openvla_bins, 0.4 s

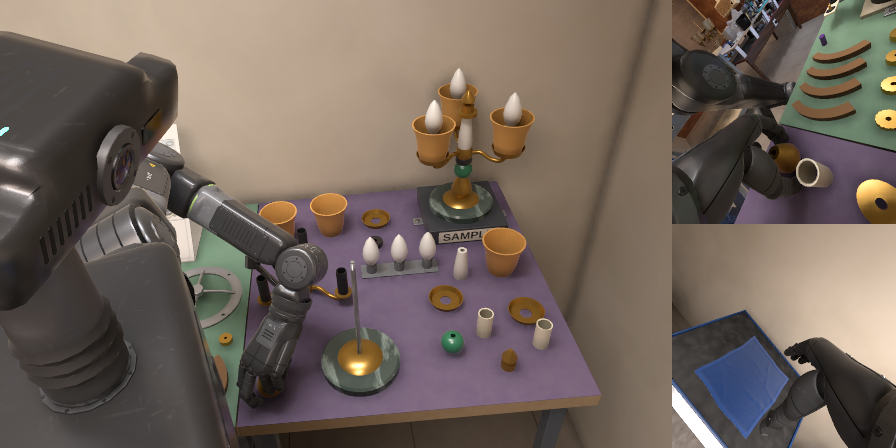R 330 280 90, 8 78 63, 93 -29 24, 96, tips 15 -12 123, 21 106 124, 4 106 125, -13 107 122, -28 104 102. L -113 269 945, 9 78 62, 62 -53 58, 58, tips 15 -10 125, 24 -84 126, 6 -84 125, -10 -40 66, -22 -39 60. Base. Camera 811, -8 -78 -62

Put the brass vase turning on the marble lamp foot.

128 128 128 128 128 128 255 128 128 128 128 128 128 128 128 128 128 128 128 128 128 128 128 128 128 128 128 128 112 128 123 128 128 132 128 128 133 128 128 128 128 128 128 128 128 128 128
